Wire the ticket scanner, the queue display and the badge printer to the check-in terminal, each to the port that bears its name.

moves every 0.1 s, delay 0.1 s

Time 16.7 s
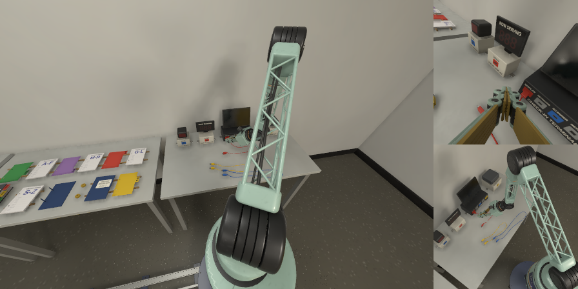C543 R524699472442565549557491581000e567526417

R497502486502471499500
R496503486502471499500
R496505487502471499500
R496507489502471498500
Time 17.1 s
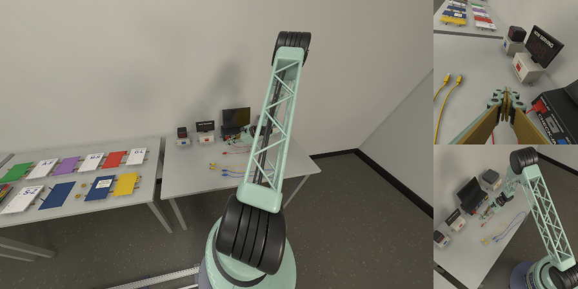C543 R522699466427565522518486597000e573530417

R496508491502473498500
R496509493502476498500
R497511496502482499500
R497512499501490500500
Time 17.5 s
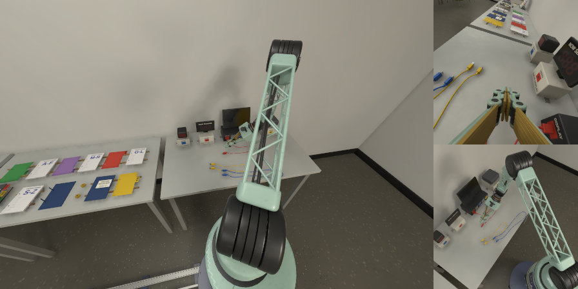C543 R521703462426567496479483596000e570537421

R498510500500496500500
R499506501
hold
hold
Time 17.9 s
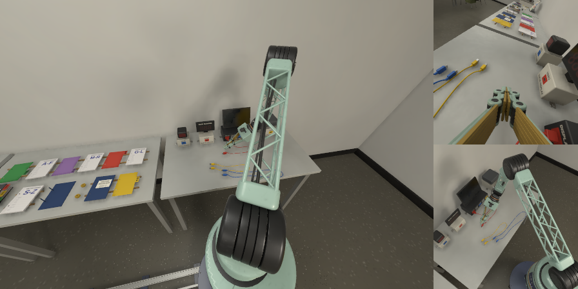C543 R520706462426567491473483595000e568542424

hold
hold
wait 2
R500506500
R500513500500501500500
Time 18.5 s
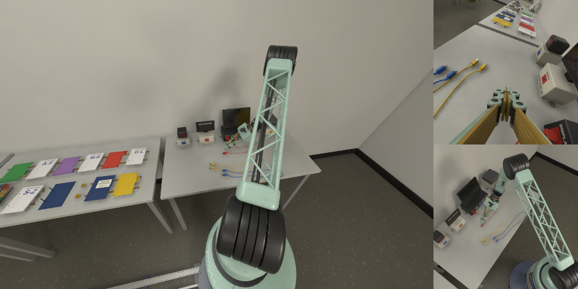C543 R520706462426567491473483595000e568542424

R499517500
R500515499501501500500
R500512500
R500508499500501499500
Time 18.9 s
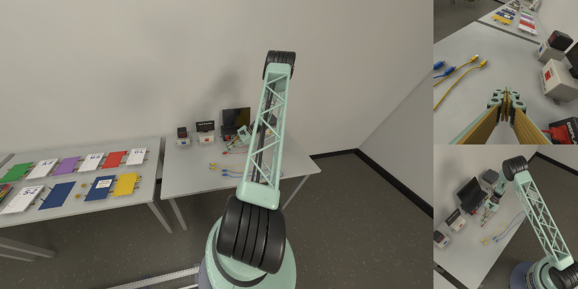C543 R520713462426567492474482595000e569547426

R501505497497500498500
R501502495494500498500
R501502495490500497500
R501503495486500496524
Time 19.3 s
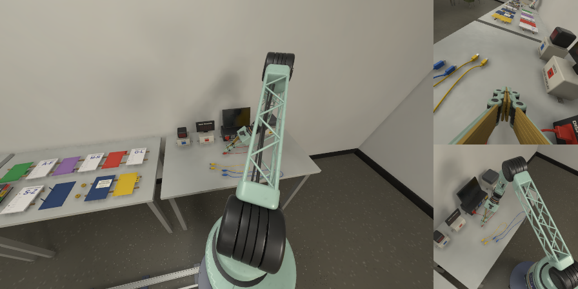C543 R521714461427567490475487596000e569548426

R500505499483500495500
R499507504481499495500
R497509505481499494500
R499508502483499495500
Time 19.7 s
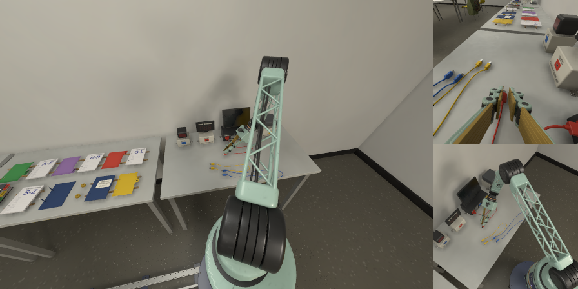C543 R521715461431567473474512596022e564554430

R504504496490498497500
R508502491498496499500
R506501490508497502500
R503503493514499504500
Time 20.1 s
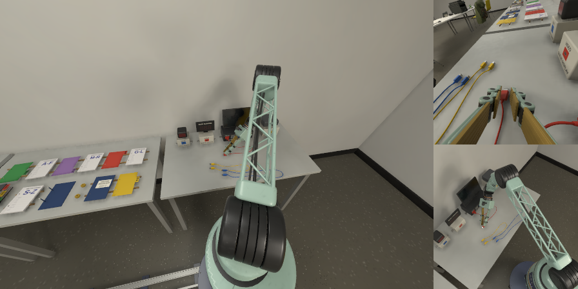C543 R522717459436565460472528592024e561562433

R502502496510500503500
hold
hold
R500500500500500500496
